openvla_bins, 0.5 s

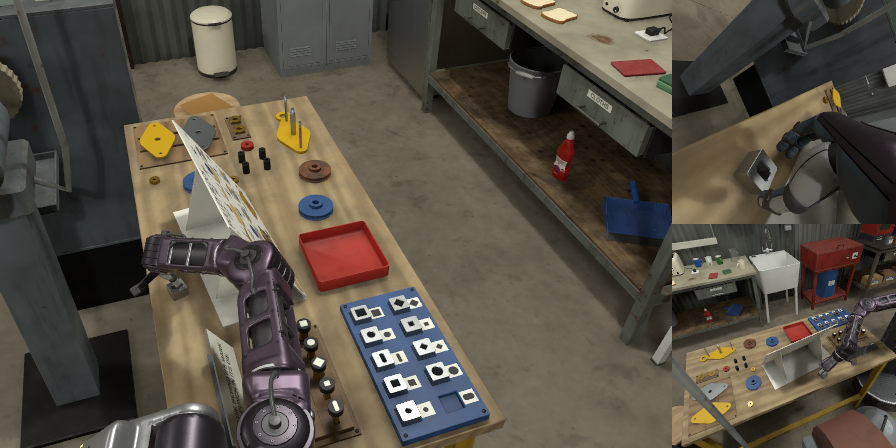R -351 119 1360, 24 61 76, -59 -53 61, 45, tips 13 11 105, 20 68 105, 5 68 105, -8 34 55, -18 33 51. Base. Camera 1843, 1 -76 -65

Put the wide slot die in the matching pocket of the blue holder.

127 136 136 128 134 131 143 128 128 128 128 128 128 128 128 128 128 128 128 128 128 128 128 128 128
